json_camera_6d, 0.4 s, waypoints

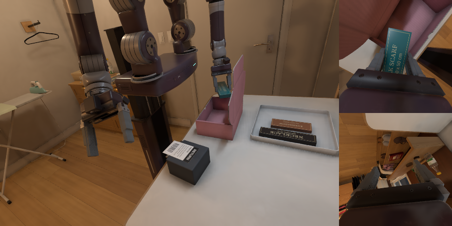R -142 76 404, 29 91 -28, 90 -36 -24, 94. L 278 -125 882, 16 97 17, -98 14 17, 56. Base. Camera 502, -18 -86 -48
{"right": {"position": [-0.142, 0.076, 0.404], "rotation": [0.318, 0.186, 0.930, 0.902, -0.361, -0.236], "gripper": 0.094}, "left": {"position": [0.278, -0.125, 0.882], "rotation": [-0.141, 0.189, -0.972, -0.976, 0.136, 0.168], "gripper": 0.056}, "base": [0.000, 0.000, 0.000]}

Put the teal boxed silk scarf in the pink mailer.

{"right": {"position": [-0.141, 0.076, 0.404], "rotation": [0.317, 0.186, 0.930, 0.902, -0.361, -0.235], "gripper": 0.094}, "left": {"position": [0.224, -0.037, 0.765], "rotation": [-0.506, 0.180, -0.843, -0.862, -0.086, 0.499], "gripper": 0.046}, "base": [0.000, 0.000, 0.000]}
